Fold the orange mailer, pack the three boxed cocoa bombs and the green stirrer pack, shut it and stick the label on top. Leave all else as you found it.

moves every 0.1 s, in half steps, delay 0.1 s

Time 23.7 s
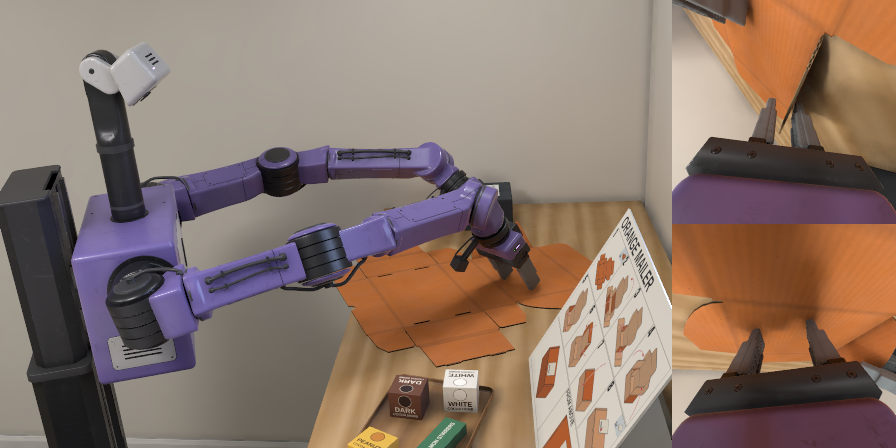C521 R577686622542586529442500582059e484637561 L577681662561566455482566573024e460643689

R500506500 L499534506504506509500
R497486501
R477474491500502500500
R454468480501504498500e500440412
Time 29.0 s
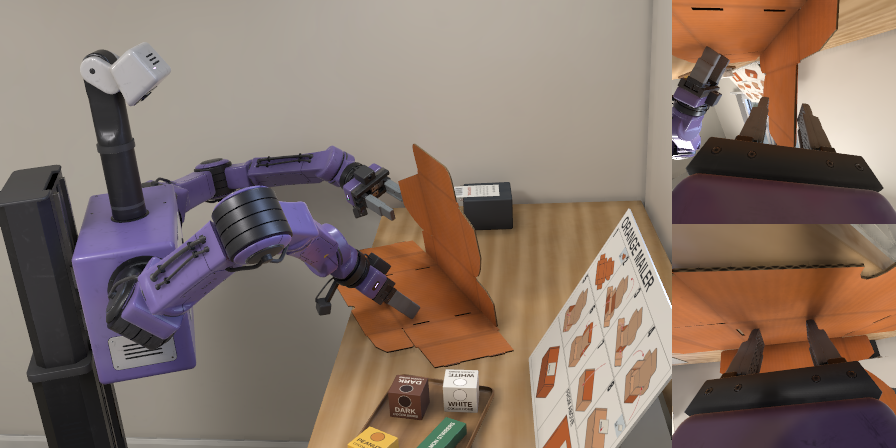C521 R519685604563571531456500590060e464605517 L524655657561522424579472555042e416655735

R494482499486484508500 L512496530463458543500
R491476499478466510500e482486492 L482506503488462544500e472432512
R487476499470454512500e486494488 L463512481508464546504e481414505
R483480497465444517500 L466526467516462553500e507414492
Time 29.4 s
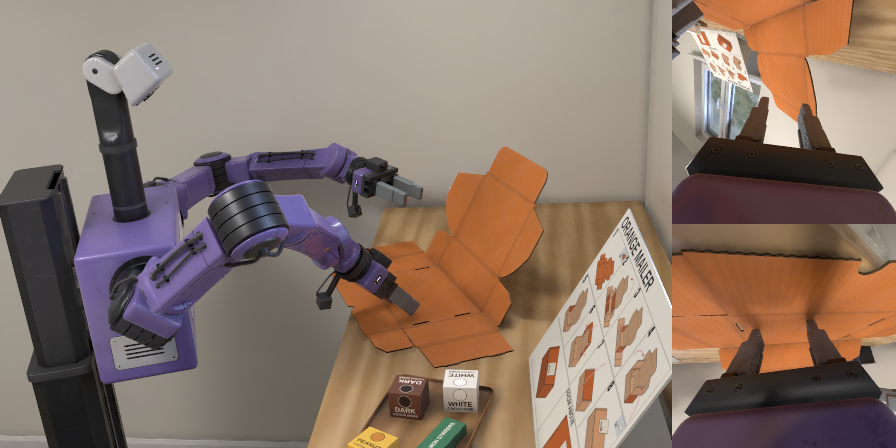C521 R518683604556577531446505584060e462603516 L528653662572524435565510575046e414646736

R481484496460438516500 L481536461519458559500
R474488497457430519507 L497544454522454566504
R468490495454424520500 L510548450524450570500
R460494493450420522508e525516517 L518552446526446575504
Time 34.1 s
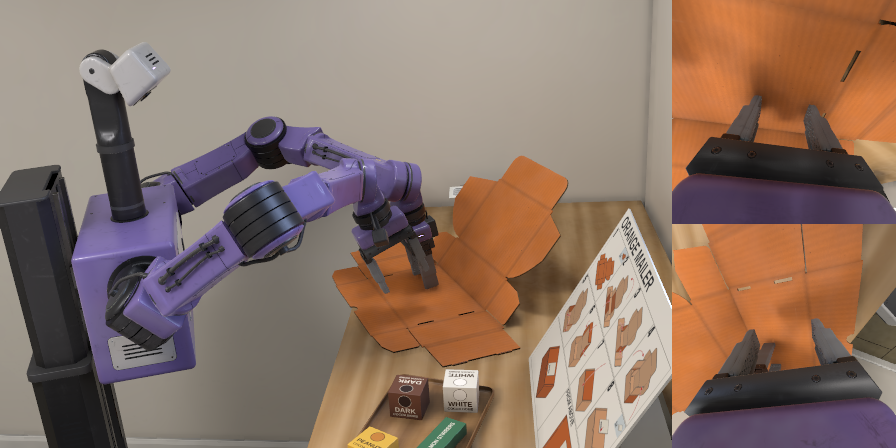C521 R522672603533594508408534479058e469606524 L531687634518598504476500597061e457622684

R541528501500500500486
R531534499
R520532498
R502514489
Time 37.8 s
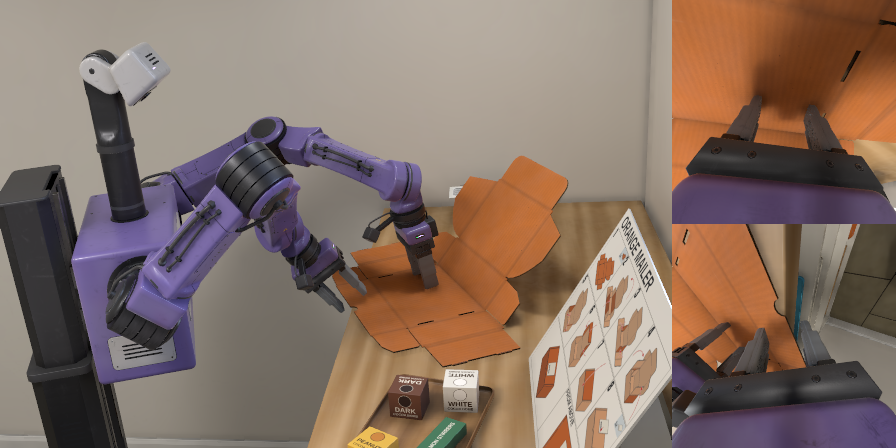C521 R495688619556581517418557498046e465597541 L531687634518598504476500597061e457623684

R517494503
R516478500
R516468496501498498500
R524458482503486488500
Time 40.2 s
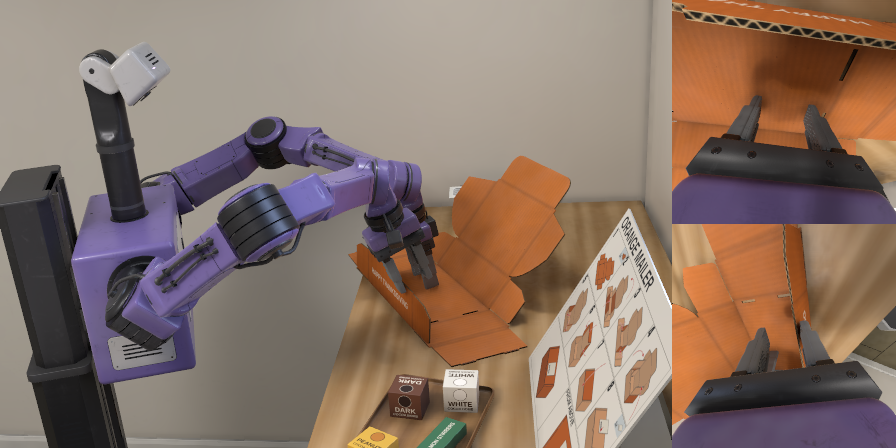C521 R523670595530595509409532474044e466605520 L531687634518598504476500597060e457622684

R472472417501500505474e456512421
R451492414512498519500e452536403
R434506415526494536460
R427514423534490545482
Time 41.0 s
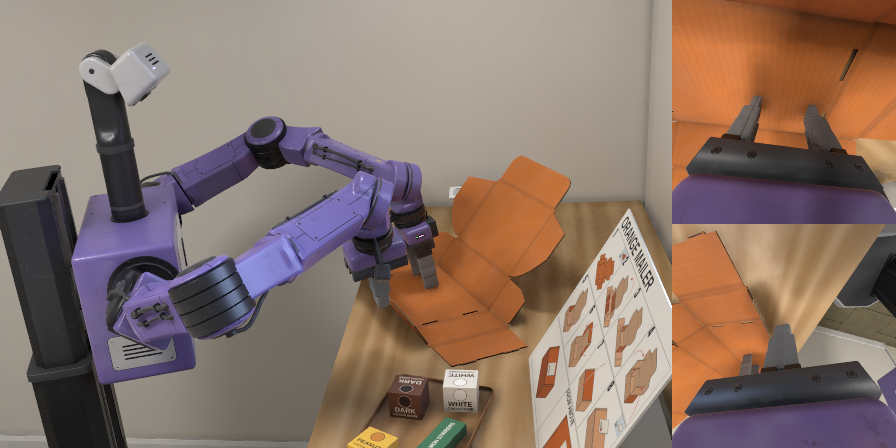C521 R506667571503595530404511474000e452619491 L531687634518598504476500597060e457622684

hold
hold
R512544495499496502500
R519582490499494502500
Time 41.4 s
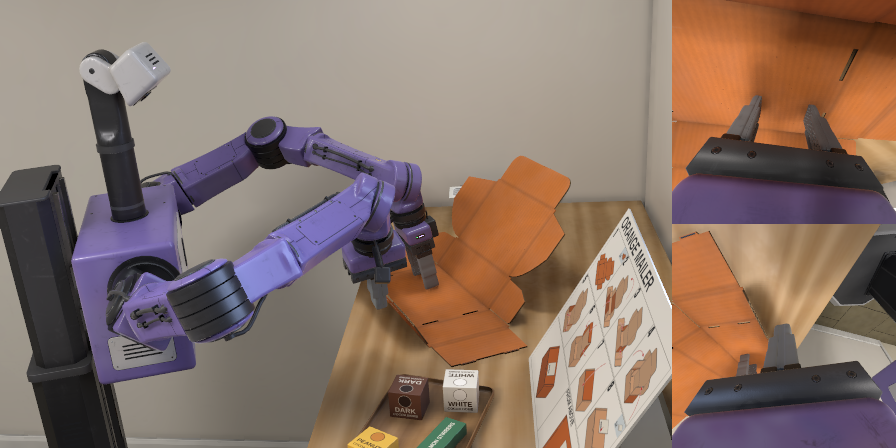C521 R506668571502595530404511473000e452620491 L531687634518598504476500597060e457622684

R526608494499494502500
R530600501
R544568507500498500500e530518515
R560534507
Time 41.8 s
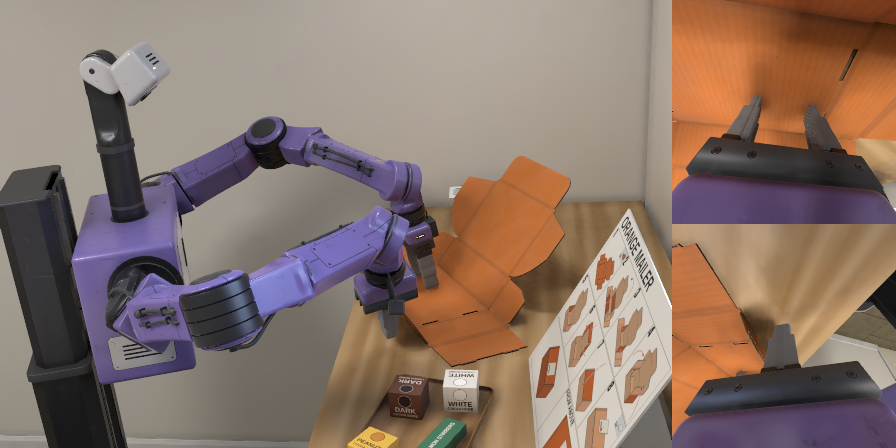C521 R510684571500595530405510470000e456624492 L531687634518598504476500597060e457622684

R576502512496500502500
R581482524491500504500
R571472546486500508500
R557470565483500509500
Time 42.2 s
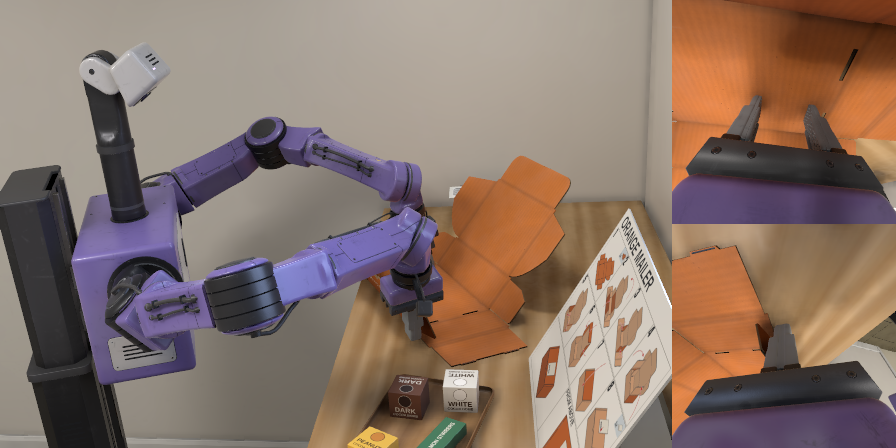C521 R522683573498597526405506469000e464620502 L531687634518598504476500597060e457623684

R538476578483500509500
R523488580483500509500
R503500574483500509500
R483512564483500509500e524488570
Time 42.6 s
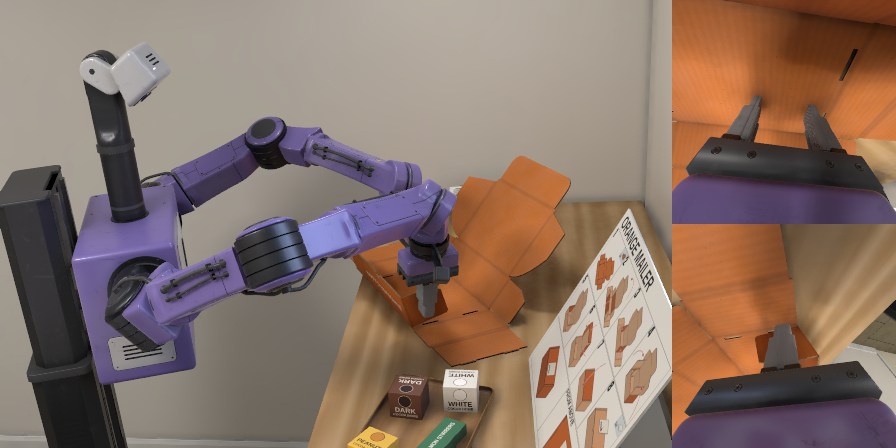C521 R527679584493598518405499469000e471616515 L531687634518598504476500597060e457623684

R464520553486500508500e514490547
R453524545490502506500e507492527
R453522537494502503500
R466514531
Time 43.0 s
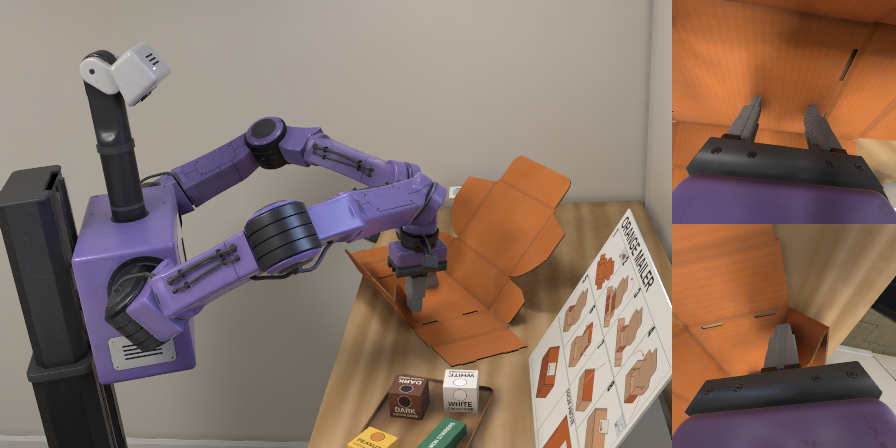C521 R520682594489599509405492470000e474613525 L531687634518598504476500597060e457622684

R503492527
R542468524503504502500
R564448514512530507500
R572436500523560511500
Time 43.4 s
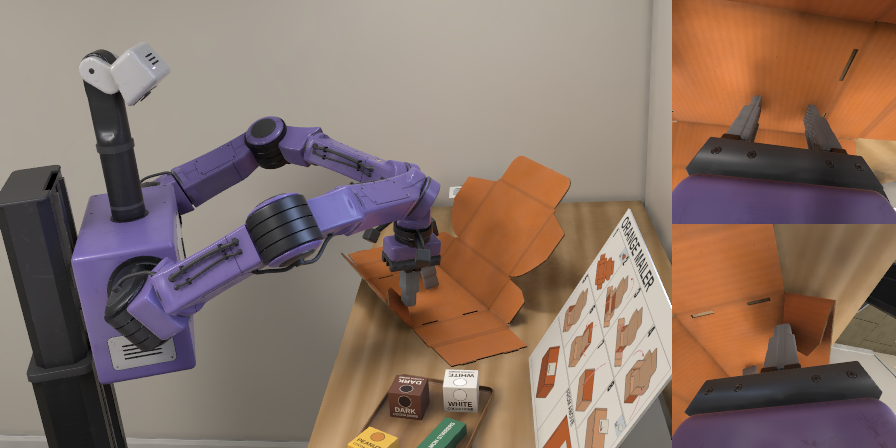C521 R521680597489599510405492471000e474612528 L531687634518598504476500597060e457622684

R571430486533584515500
R574432476537594517500e487504455
R578450465538596518500
R582468455538596518500
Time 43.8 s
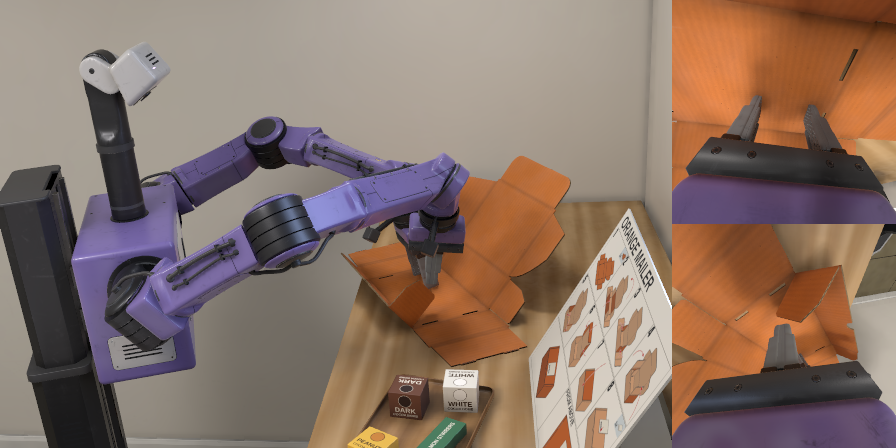C521 R534667594492593535404484521000e473612524 L531687634518598504476500597060e457622684

R583490444538596518500
R583504437537596517500
R582512434537596517500
R583516433537596517500
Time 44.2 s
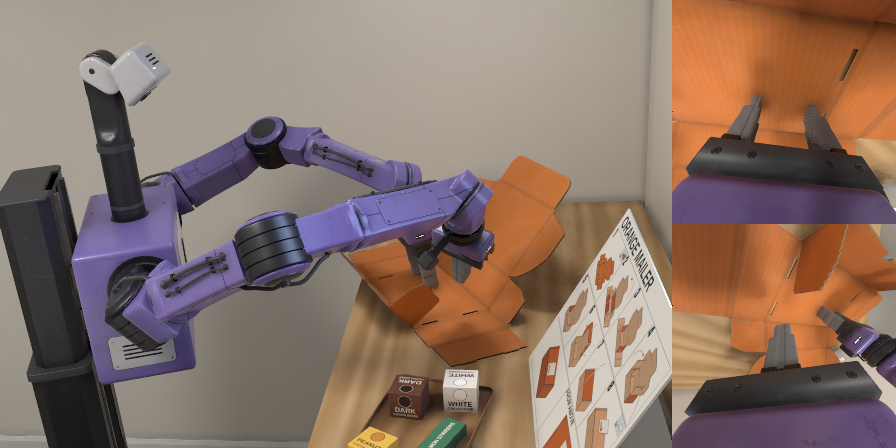C521 R547666585508583555430466563000e470615514 L531687634518598504476500597060e457622684

R588518433537594517500
R590522437533586515500e490520469
R590534453523560509500
R586544471511532504500
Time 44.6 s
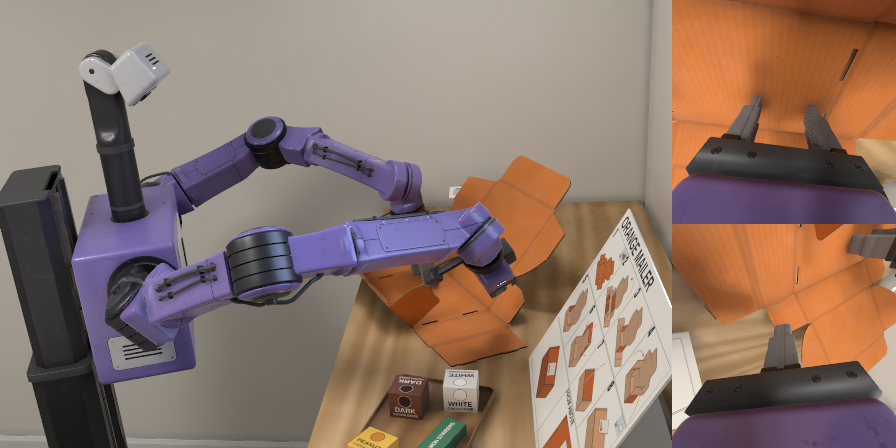C521 R561669574531574560471447579000e468618509 L531687634518598504476500597060e457623684

R562538490
R535524499500502500500
hold
hold
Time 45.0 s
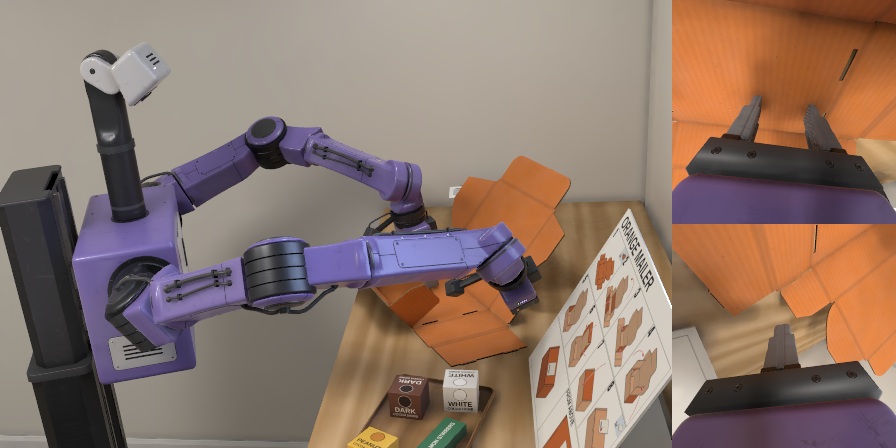C521 R569673572533573560475445580000e472622512 L531687634518598504476500597060e457622684

hold
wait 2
R502504504
hold
hold
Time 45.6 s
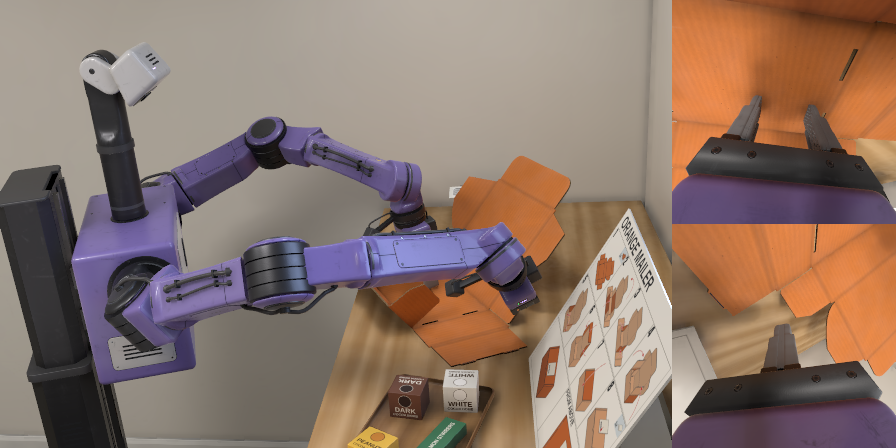C521 R568673572534573560475446580000e472622512 L531687634518598504476500597060e457623684

hold
R518530524
R530554543
R538570559
R532564556
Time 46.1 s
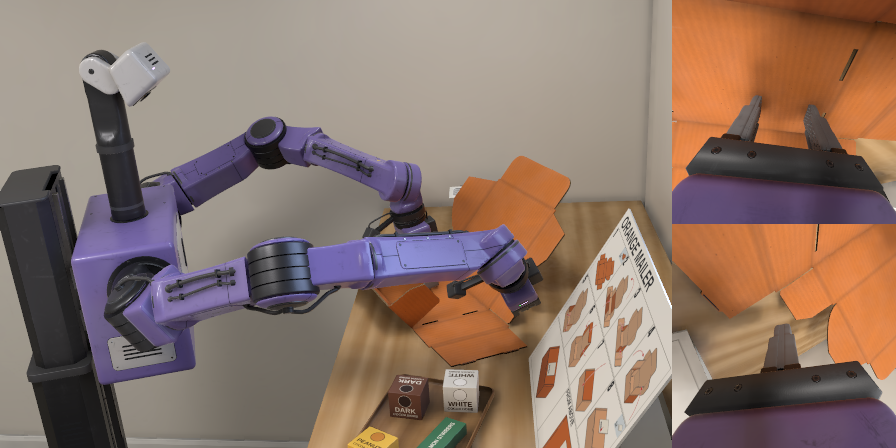C521 R571678576533573560474446580000e476625517 L531687634518598504476500597060e457622684

R503532539
R468498523
R440468516
R425458526497498501500
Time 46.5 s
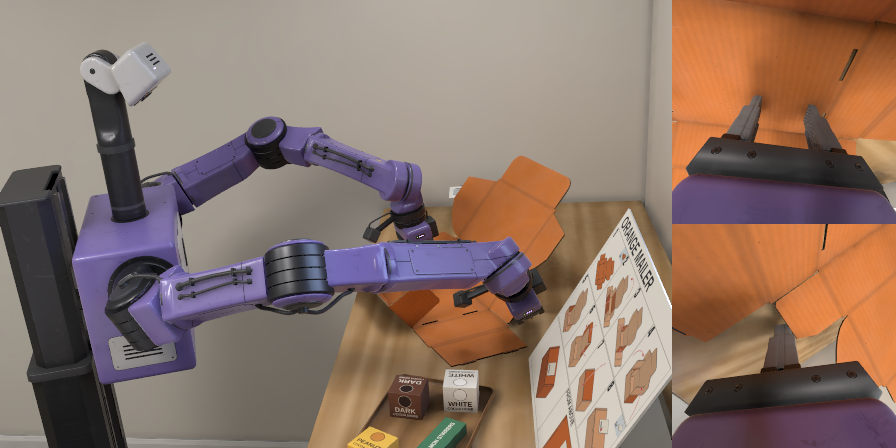C521 R571682582534573560475446580000e476623517 L531687634518598504476500597060e457622684

R422464547487496502500
R432474562473496503500
R441490570462496501500
R450508570456496500500e489428591
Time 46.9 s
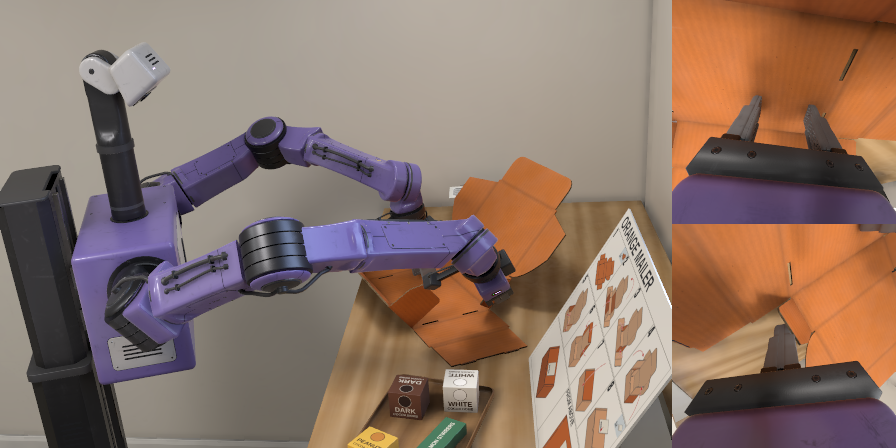C521 R558676589533577554473452584000e470611520 L531687634518598504476500597061e457623684

R460526569456496500500
R472538565456496500500
R489540558461496500500
R504540553467496502500
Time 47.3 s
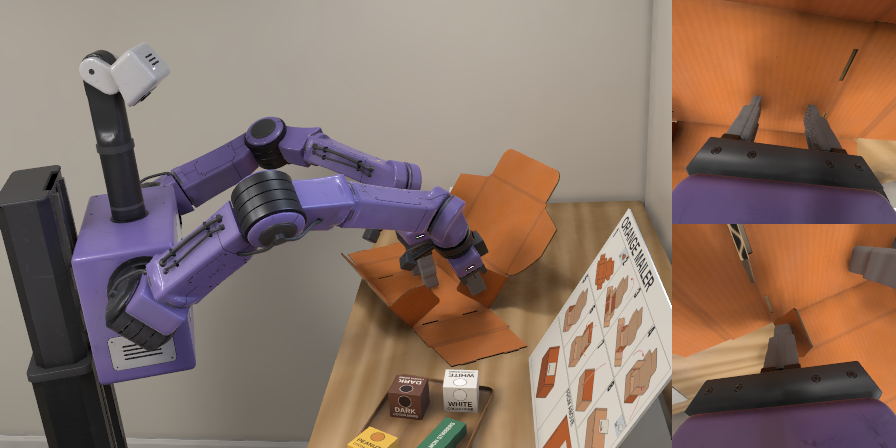C521 R551678599533587537471472592000e469604533 L531687634518598504476500597061e457623684

R512534546478498501500
R512526539
R487506518
R460480497499498502510
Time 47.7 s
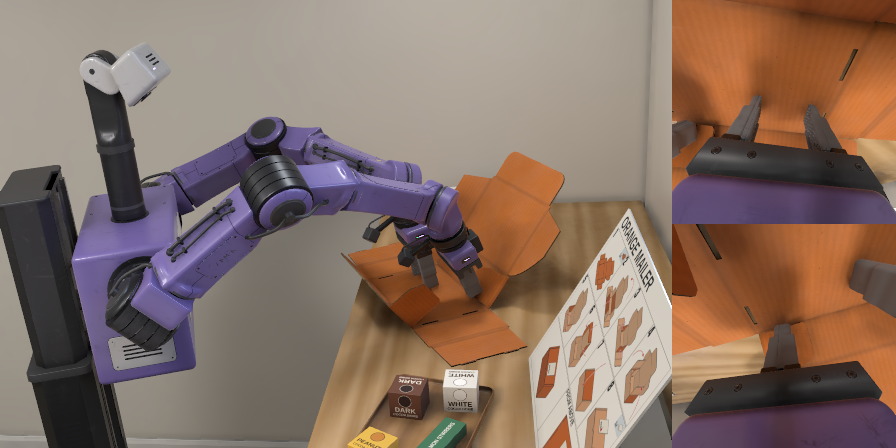C521 R552684607532592523470486594000e471604548 L531687634518598504476500597061e457623684

R442446476493496508507
R442422460487494518500
R455408434479492527503
R470408409475490532509e484486460
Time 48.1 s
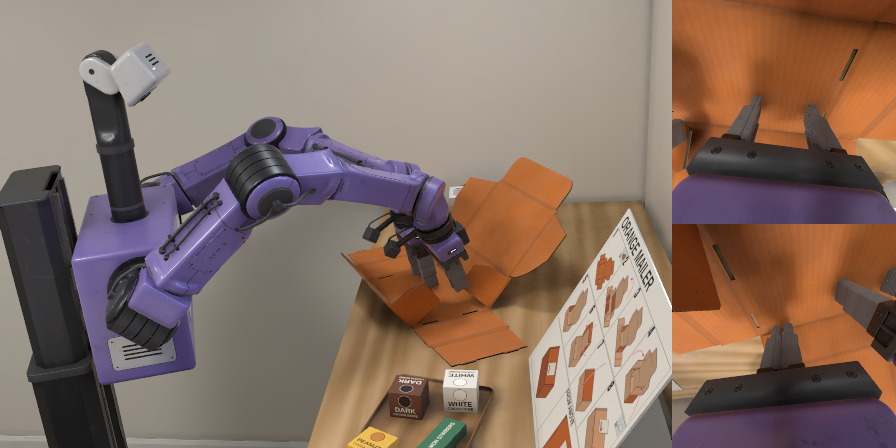C521 R544677604529593521469488594004e466598544 L531687634518598504476500597061e457623684

R494430379474488533500
R518456358474488533503
R536490347476490530500
R545516346480490526500
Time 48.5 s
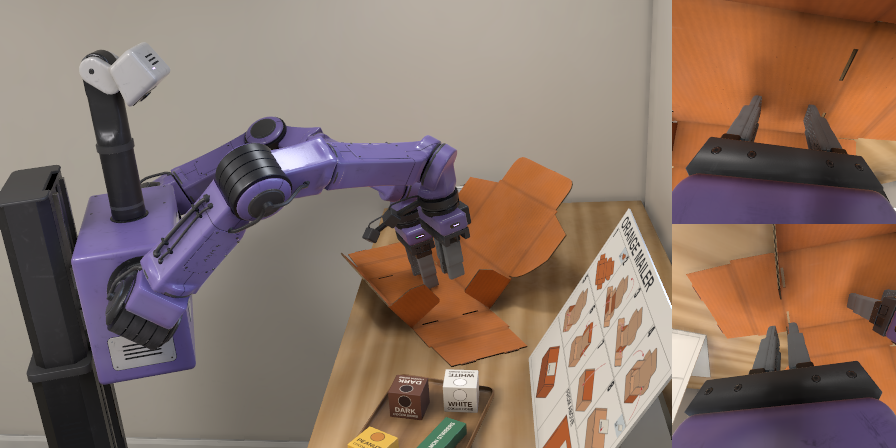C521 R542663583509599507464497593016e466599537 L531687634518598504476500597061e457623684

R546548353
R546572365
R539596389496500502500e525550452
R531606414
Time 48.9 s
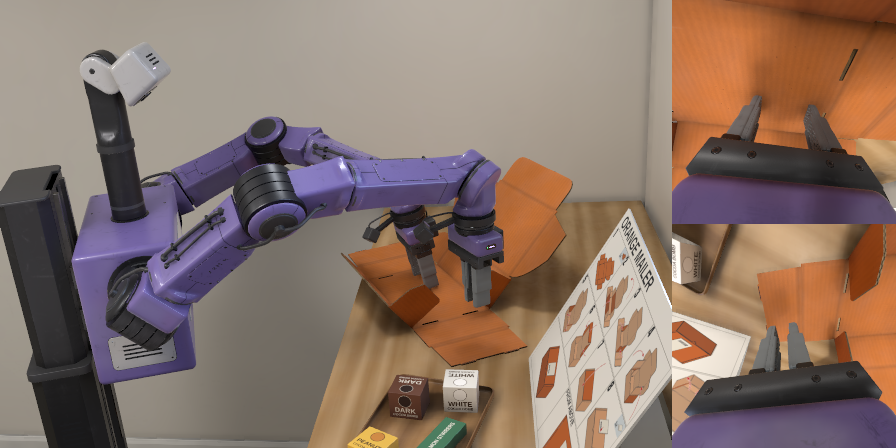C521 R549670560500600501461499592016e471606531 L531687634518598504476500597061e457623684

R521602443
R514586464
R510556483
hold
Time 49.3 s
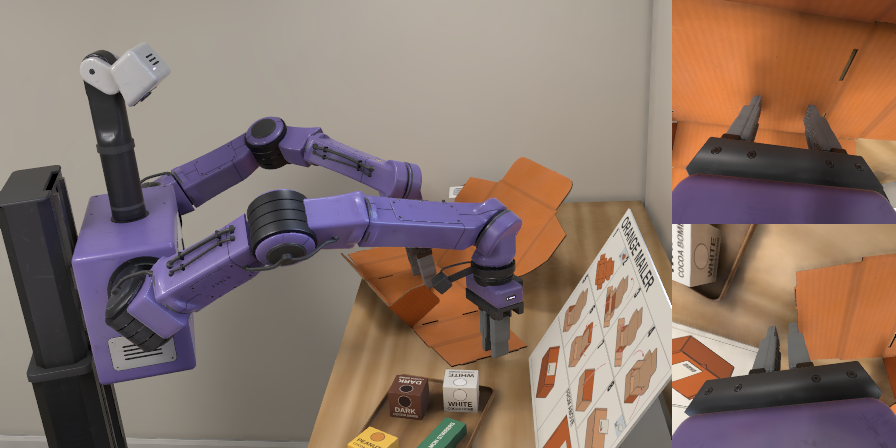C521 R552686550500600500462500592016e474613527 L531687634518598504476500597061e457623684

hold
hold
hold
R502504501
R501506505
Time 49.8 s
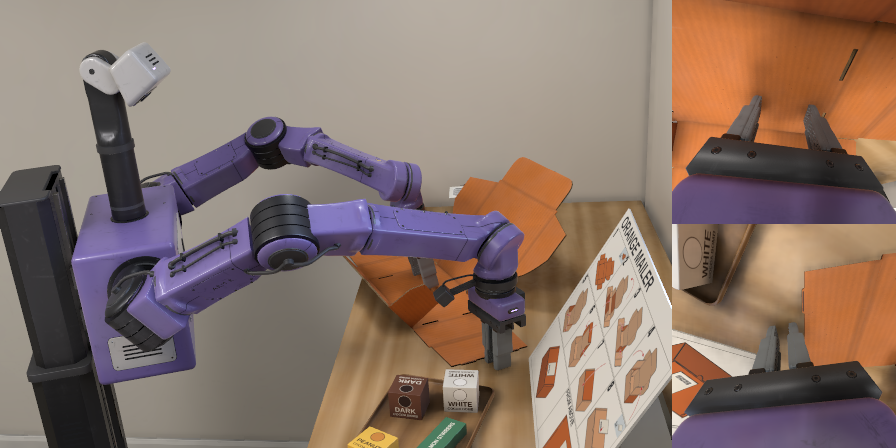C521 R552688549500600500462500592016e474613527 L531687634518598504476500597061e457623684

R498508515
R496506523
R497504521504500493500
R500500512508500482500
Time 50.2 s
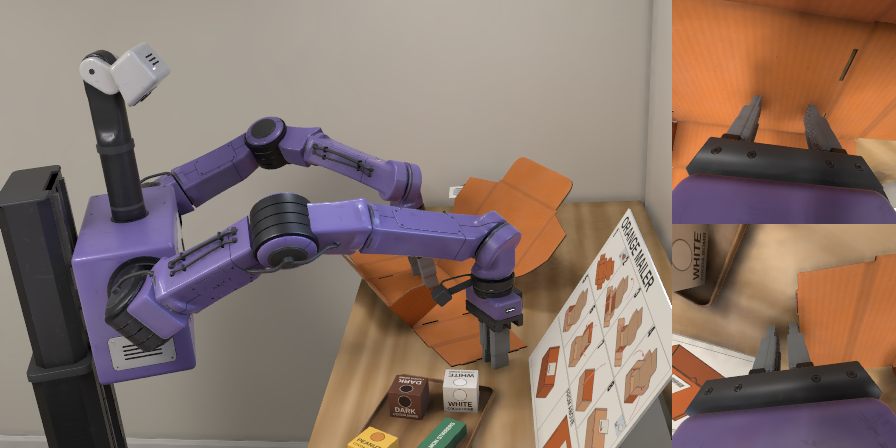C521 R551689551501600500462500592015e474612527 L531687634518598504476500597061e457623684

R502496508515504467500
R500494507518508457500e445460436
R498492511517520463500
R495492513518530478500
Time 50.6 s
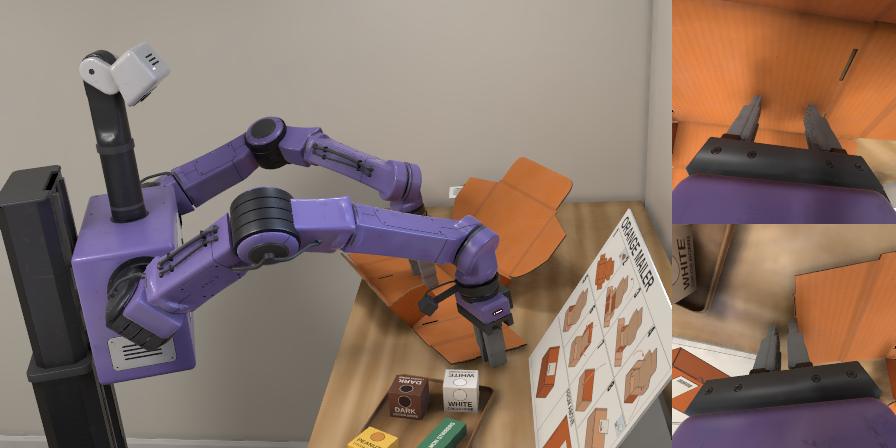C521 R551688552519598507465501594015e468607521 L531687634518598504476500597061e457623685

R495488516522524501500
R495482520529510522500
R497480526539496536500
R496480530548486544500
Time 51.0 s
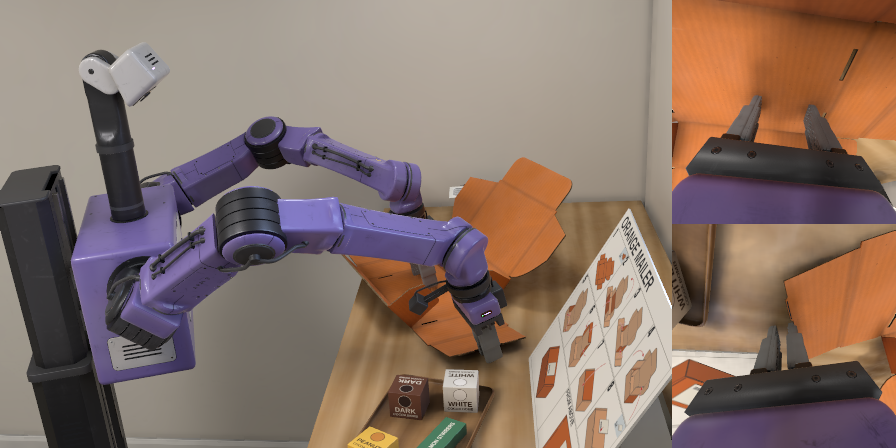C521 R550685553517597519476486596014e466607516 L531687634518598504477500597061e457623685

R499484534556480544500
R497488537562480541500
R497494545563486532500
R498498552559494522500
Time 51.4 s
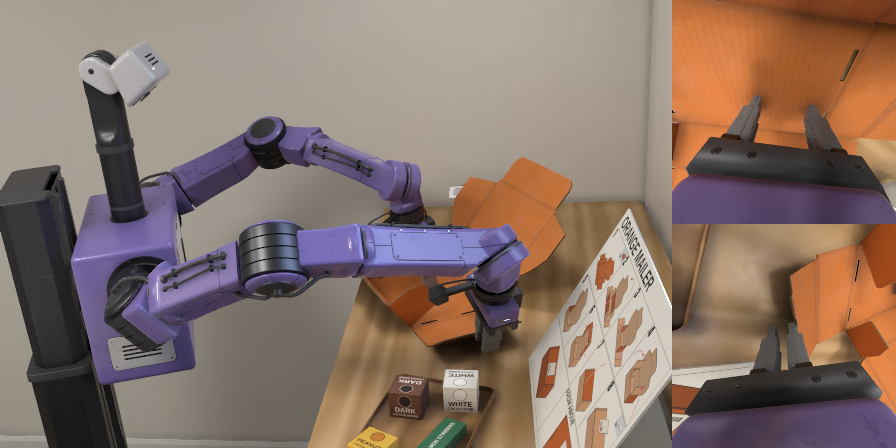C521 R548682558492587549474451583015e473620514 L531687634518598504477500597061e457623685

R497488554550500513500
R496472555541506505500
R494452559526508499500
R490440568515508495500
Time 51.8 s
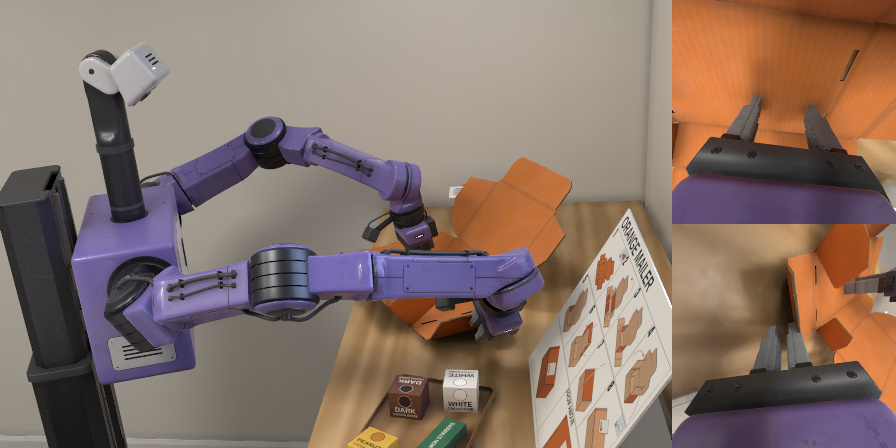C521 R547678565489572568479431569014e473624512 L531687634518598504477500597061e457623685

R489438584508508493500e478466490
R486446584505508491500
R486460584502510492500
R486472580502508492500
